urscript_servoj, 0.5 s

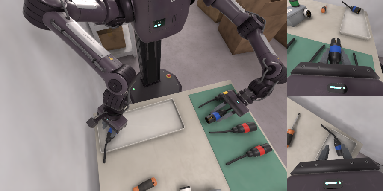R joints -38 137 26 105 -72 9 17, 487 -412 135, 9 -39 -92, -88 -45 11, 40. L joints 57 34 -53 69 -68 19 -152, 586 59 54, 5 -83 -56, -100 -6 1, 35. Torso joints 650. Camera 728 -309 757, -47 12 -87, 37 93 -7
servoj([-0.6718, 2.3941, 0.4504, 1.8307, -1.2546, 0.1513, 0.2886]) # right
rq_move(162) # right
servoj([0.9901, 0.5993, -0.9299, 1.2070, -1.1895, 0.3312, -2.6530]) # left
rq_move(174) # left
set_torso([0.650])

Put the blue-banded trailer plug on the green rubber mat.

servoj([-0.6744, 2.3943, 0.4506, 1.8306, -1.2533, 0.1512, 0.2892]) # right
servoj([1.0680, 0.5851, -1.1011, 1.0334, -1.1501, 0.4732, -2.7641]) # left
rq_move(255) # left
set_torso([0.651])
